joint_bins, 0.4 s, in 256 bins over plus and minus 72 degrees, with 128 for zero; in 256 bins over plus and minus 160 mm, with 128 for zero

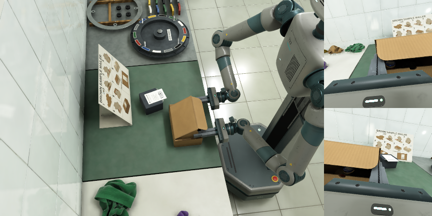R joints 38 27 -107 106 -51 -94 110, 545 -99 925, 99 0 -11, 0 -100 -1, 2. L joints 9 27 -67 106 -67 -68 95, 542 114 925, 99 2 -11, 2 -100 2, 2. Torso joints 890. Base. Camera 801 845 2399, -6 -53 -85, -99 11 0

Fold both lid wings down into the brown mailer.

128 128 128 128 128 128 128 1 128 128 128 128 128 127 127 83 128 128 128 128
